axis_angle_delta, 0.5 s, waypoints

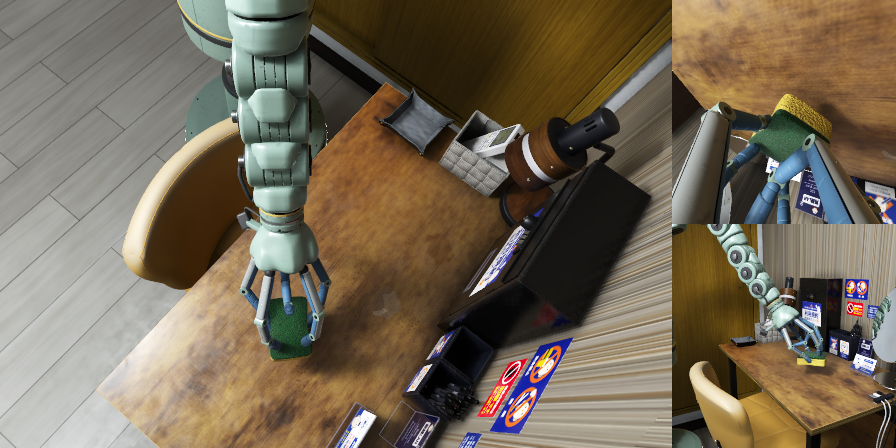R 530 -491 73, 44 -42 -79, 84 51 19, 51, tips 0 -28 193, -37 12 116, 18 25 193, -22 30 191, -35 -11 191. Camera 600 -597 862, -14 34 -93, 78 61 11

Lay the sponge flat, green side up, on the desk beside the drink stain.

position: -6.5 -9.7 -1.4; rotation: -0.09 -0.06 -0.99 9.1; gripper: 3.6; thumb: 0.0 0.4 -0.1; index: 0.0 0.0 0.1; middle: -0.5 -0.6 -0.1; ring: 0.0 0.0 0.0; little: 0.0 0.0 0.0
